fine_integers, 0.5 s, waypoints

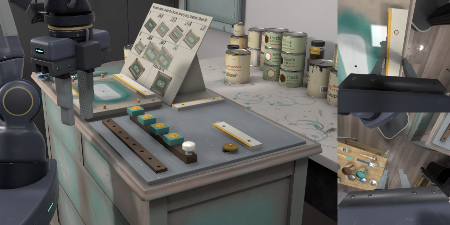R 352 -184 237, 0 0 -100, 50 86 0, 26. L 94 498 34, 0 1 -100, -81 -59 0, 46. Base. Camera 587 -814 480, -14 93 -35, 99 14 -1
35215,-18416,23740,-8172,-30295,55,2623,9440,49841,3393,-27931,14273,32,4585,0,0,0

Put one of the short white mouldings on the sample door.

35192,-18402,23753,-8169,-30282,57,2623,12905,49031,7725,-26887,16169,34,4589,-2,-13,-4
